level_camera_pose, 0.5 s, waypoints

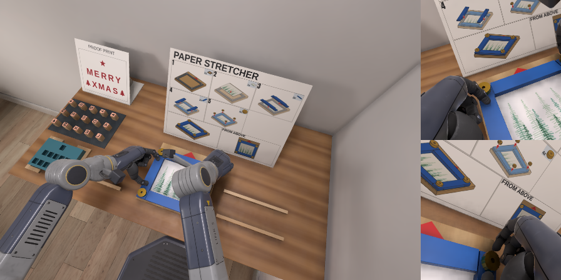R 33 637 225, 1 100 0, 59 0 81, 18, tips 16 23 106, 17 70 108, 7 43 74, -10 40 66, -21 39 59. L -166 623 218, 41 90 -14, -31 0 -95, 48, tips 16 -3 124, 15 -90 124, 7 -43 74, -10 -40 66, -21 -39 59. Base. Camera 1470, 3 88 47, 100 -4 0
R508659306501600500559500581018t500500500i500500500m500500500r500500500l500500500 L458656304541590486469500405048t500500500i500500500m500500500r500500500l500500500 B500500500

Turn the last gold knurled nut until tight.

R508659306500600500558500581008t501507500i500495500l500500499 L458659304540591485468498405046t496498501i499500500l500501500
